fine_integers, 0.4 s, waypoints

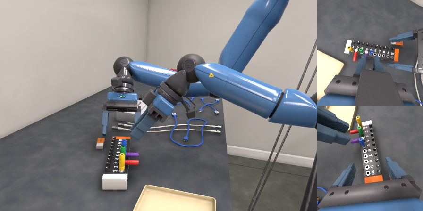R 530 -319 73, 21 55 -81, 93 -36 0, 88. L 515 -222 113, 56 -21 -80, -36 -93 0, 24. Camera 733 334 375, -43 -85 -30, -90 43 6
53044,-31875,7279,-22231,-15246,-7235,8800,51539,-22174,11289,28292,-5244,9409,2424

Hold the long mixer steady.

53249,-31494,3823,-22244,-15232,-7237,6935,52278,-23096,10053,28042,-5170,9882,2424
